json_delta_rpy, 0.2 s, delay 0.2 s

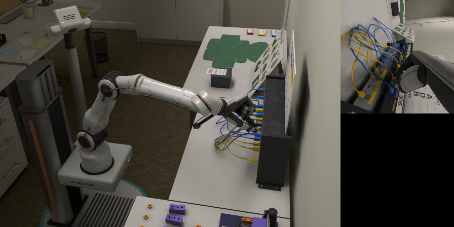R 804 -6 202, 76 2 -64, 0 100 4, 0, tips 22 52 177, 23 81 178, 10 64 89, -14 61 79, -31 60 72. Base. Camera 818 -1356 1144, -22 81 -55, 97 24 -3

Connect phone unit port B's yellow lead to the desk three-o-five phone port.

{"arm": {"position": {"x": 3.1, "y": 0.4, "z": -0.4}}}
